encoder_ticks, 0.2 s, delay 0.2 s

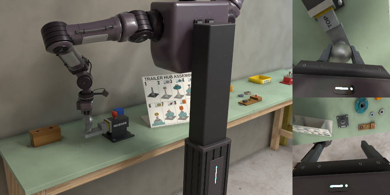R joints 5 144 -9 94 -83 53 90, 355 -500 539, 0 0 -100, 0 -100 0, 110. L joints 55 86 -91 119 -58 -19 2, 300 357 104, 1 -1 -100, -90 43 -1, 50. Torso joints 875. Base. Camera -933 838 658, 80 -52 -31, -55 -84 0
2107,3686,1943,3123,1098,2656,3077,110,2677,3023,1010,3406,1389,1835,2074,50,875,0,0,2048

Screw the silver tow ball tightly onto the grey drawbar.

2107,3686,1943,3123,1099,2656,3078,110,2672,3016,1021,3403,1371,1832,1521,40,875,0,0,2048
